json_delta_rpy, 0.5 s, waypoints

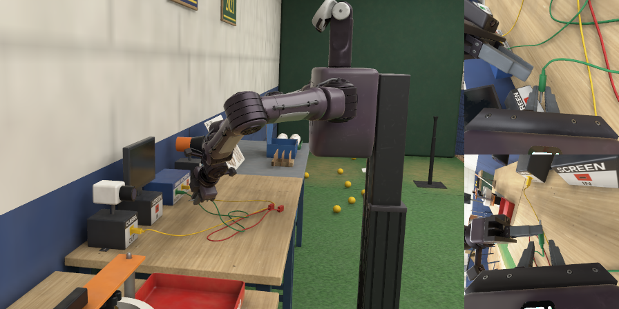R 496 -42 114, 4 78 -62, 40 -59 -70, 29. L 513 6 94, 40 -59 -71, -40 58 -71, 13. Base. Camera 209 1660 558, 11 -98 -18, -99 -11 2

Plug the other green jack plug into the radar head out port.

{"right": {"position": {"x": -0.9, "y": -2.3, "z": 0.4}, "rotation": {"roll": 0.0, "pitch": -0.2, "yaw": 0.1}}, "left": {"position": {"x": -0.9, "y": -2.4, "z": 0.6}, "rotation": {"roll": 0.4, "pitch": -0.1, "yaw": 0.3}, "grip": 0.00}, "base": {"forward": -11.6, "left": -113.5, "turn_left": -3.2}}
